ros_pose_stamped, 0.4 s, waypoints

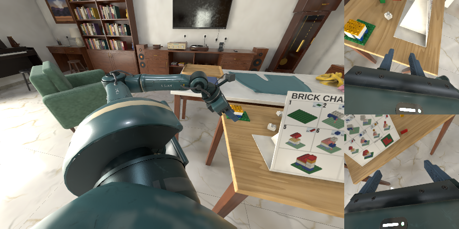R 492 -282 1052, 66 38 -65, 50 -87 0, 110. L 430 341 912, 69 -33 -65, -43 -90 0, 40. Base. Head 69 37. Camera 61 81 1200, 29 74 -61, 93 -36 0
right_pose: {position: {x: 0.4919, y: -0.2824, z: 1.0523}, orientation: {x: -0.876, y: -0.235, z: -0.406, w: 0.111}}
right_gripper: {position: 0.1100}
left_pose: {position: {x: 0.4302, y: 0.3412, z: 0.9121}, orientation: {x: 0.885, y: -0.201, z: 0.409, w: 0.093}}
left_gripper: {position: 0.0396}
base: {forward: 0.0000, left: 0.0000, turn_left: 0.000}
head: {pan: 1.200, tilt: 0.650}

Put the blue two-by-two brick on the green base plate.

right_pose: {position: {x: 0.4927, y: -0.2823, z: 1.0528}, orientation: {x: -0.876, y: -0.235, z: -0.406, w: 0.111}}
left_pose: {position: {x: 0.4309, y: 0.3411, z: 0.9122}, orientation: {x: 0.885, y: -0.201, z: 0.409, w: 0.093}}
base: {forward: 0.0190, left: -0.0616, turn_left: 0.100}
